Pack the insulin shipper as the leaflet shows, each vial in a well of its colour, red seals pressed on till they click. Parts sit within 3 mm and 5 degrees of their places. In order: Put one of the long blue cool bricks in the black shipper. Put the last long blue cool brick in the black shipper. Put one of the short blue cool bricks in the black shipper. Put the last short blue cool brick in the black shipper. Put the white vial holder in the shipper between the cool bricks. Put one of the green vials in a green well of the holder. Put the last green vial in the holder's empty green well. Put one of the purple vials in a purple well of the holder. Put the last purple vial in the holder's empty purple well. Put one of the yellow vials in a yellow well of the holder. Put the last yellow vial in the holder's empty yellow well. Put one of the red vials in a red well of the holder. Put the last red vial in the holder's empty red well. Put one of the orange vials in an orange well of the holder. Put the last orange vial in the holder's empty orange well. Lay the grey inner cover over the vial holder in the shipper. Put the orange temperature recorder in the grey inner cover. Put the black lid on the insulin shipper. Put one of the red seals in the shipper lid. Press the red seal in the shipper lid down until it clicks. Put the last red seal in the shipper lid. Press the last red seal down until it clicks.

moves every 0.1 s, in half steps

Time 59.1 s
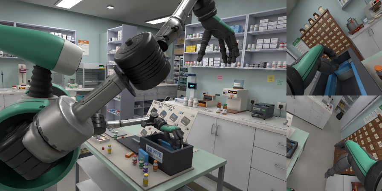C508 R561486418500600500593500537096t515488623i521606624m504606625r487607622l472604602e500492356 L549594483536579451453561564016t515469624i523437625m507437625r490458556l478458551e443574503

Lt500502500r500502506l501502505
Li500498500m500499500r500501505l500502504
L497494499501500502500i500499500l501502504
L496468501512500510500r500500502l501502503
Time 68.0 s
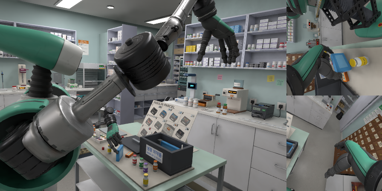C508 R561486418500600500593500537096t515488623i521606624m504606625r487607622l472604602e500492356 L473608506557581488520500598055t515501624i514406625m506455562r490457556l478458551e380534520

Lt500502500i500498500
Lt500508500i500492500m500501504r500500503l501502502
Lm500502507r500501504l500501503
Li501495500m500501508r500502507l501502506
Lm500500507
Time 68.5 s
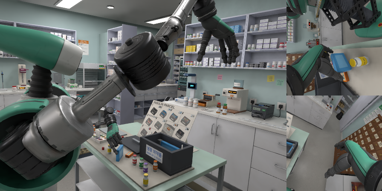C508 R561486418500600500593500537096t515488623i521606624m504606625r487607622l472604602e500492356 L473608506557581488520500598066t515508624i515398625m506457570r490459562l479460556e380534520

Lm500500505r500500503l500500503
Lr500500502l500500502
Lr500500502l500500502
hold
Lr500500502
L496496500
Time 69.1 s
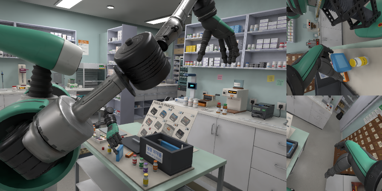C508 R561486418500600500593500537096t515488623i521606624m504606625r487607622l472604602e500492356 L473608506557581488520500598065t515508624i515399625m506457574r490459565l478461559e380534520

L492490501
L484478504499500498500
L472462506
L474436504
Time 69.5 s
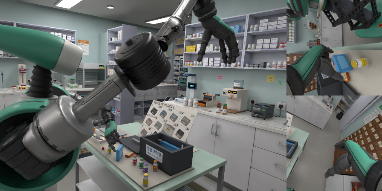C508 R561486418500600500593500537096t515488623i521606624m504606625r487607622l472604602e500492356 L470604507558581488520500598065t515508624i515399625m506457574r490459566l478461559e377529519

L487404501
L497400499
L500420500
L500450500
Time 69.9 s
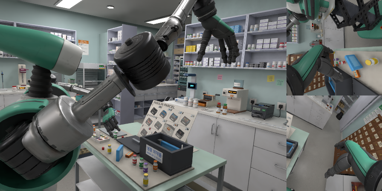C508 R561486417500600500593500537096t515488623i521606624m504606625r487607622l472604602e500492356 L468584507558581489520500598065t515508624i515399625m506457574r490459566l478461559e372521515

L500480500
hold
hold
L500500500
Lm500500501
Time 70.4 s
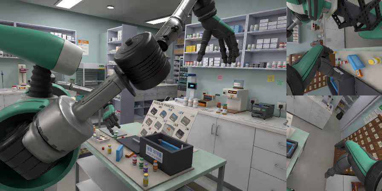C508 R561486418500600500593500537096t515488623i521606624m504606625r487607622l472604602e500492356 L468582507558581488520500598065t515508624i515399625m506457574r490459566l478461559e371521515

Lt500501500i502498500m500499512
Lt500502499i505496499m499485535
Lt501503499i507496499m499463547
Lt501503499i506496499m501443537
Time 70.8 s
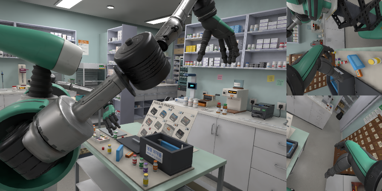C508 R561486418500600500593500537096t515488623i521606624m504606625r487607622l472604602e500492356 L468582507558581488520500598081t515511623i521396624m505434617r490459566l478461559e371521515

Lm501457518
Li502499500m501472502
Lm500488499
hold
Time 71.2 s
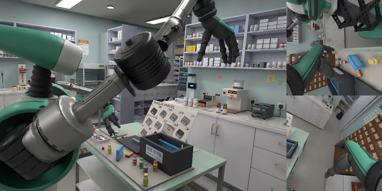C508 R561486418500600500593500537096t515488623i521606624m504606625r487607622l472604602e500492356 L468582507558581488520500598096t516512623i524394624m506395625r490459566l478461559e371521515

L502500499501496502500t499491501i500507501m500506500
L503502497501484508500t499485501i500512501m500512500
L505506496501468513500t500484501i500512501m500512500
L507510495501454519500t500486500i500512500m500512500
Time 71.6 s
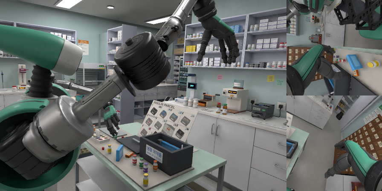C508 R561486418500600500593500537096t515488623i521606624m504606625r487607622l472604602e500492356 L469583507553585498503501600075t515497624i524407626m506407625r490459566l478461559e371519514

L509512495498444522500t500486500i500512500m500512500e489484487
L511512494496442523500t500486500i500511500m500512500e492486490
L513512495493440522500t500487500i500511500m500512500
L511512496491440521500t500490500i500512500m500512500
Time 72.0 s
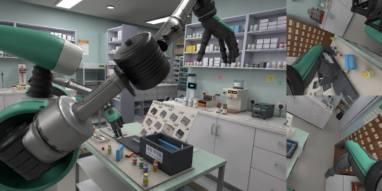C508 R561486418500600500593500537096t515488623i521606624m504606625r487607622l472604602e500492356 L471587507534593514460501591044t515481624i524421626m506422625r490459566l478461559e370514511

L512512498488442519500t500492500i500512500m500512500
L512512498485442516500t500498500i500502500m500502500
L512514498482440515500t500502500i500502500m500501500
L511514500480440516500t500498500i500503500m500502500e524468495
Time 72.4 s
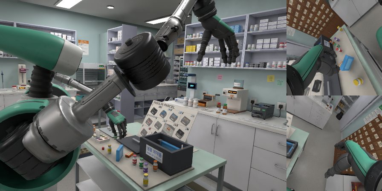C508 R561486418500600500593500537096t515488623i521606624m504606625r487607622l472604602e500492356 L472590506514598514424502565035t515478624i524428626m506428625r490459566l478461559e374507510

L511514500479442512500t501491498i499508498m500507498r500500499l500500499e528464494
L511518500480442510500t500499500i500502500m500501500r500501500l501500500e532458490
L508522499481446507500t500498500i500502500m500501500e531468492
L506524500484458504500t501491498i500505499m500504499r500500498l500500499
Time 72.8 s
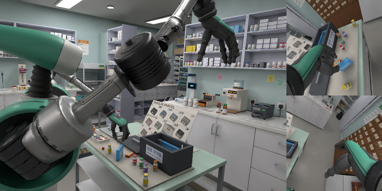C508 R561486418500600500593500537096t515488623i521606624m504606625r487607622l472604602e500492356 L474594506503600502404503529026t515474624i524433625m506432625r490460566l479461559e380500509

L503520501488472502500t500501500i500501500m501500500r499500500l500500501
Li500498501l500500501
L500502500i500496501m500497501r500500501
hold
Lt500501501
